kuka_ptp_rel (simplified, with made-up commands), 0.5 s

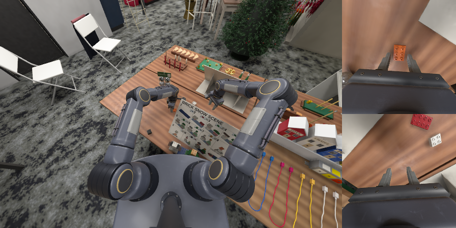R joints 25 56 18 75 -45 53 -98, 562 -319 112, 0 0 -100, 93 38 0, 42. L joints -9 89 18 46 -46 58 -65, 602 -14 20, 0 0 -100, -97 25 0, 46. Torso joints 576. Base. Head 0 58. Camera 44 -2 835, 53 0 -85, 0 -100 0

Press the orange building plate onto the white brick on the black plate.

L: PTP_REL {A1 -0.08, A2 0.92, A3 0.00, A4 -1.24, A5 0.16, A6 0.43, A7 -0.47}
L: GRIP(0.2)
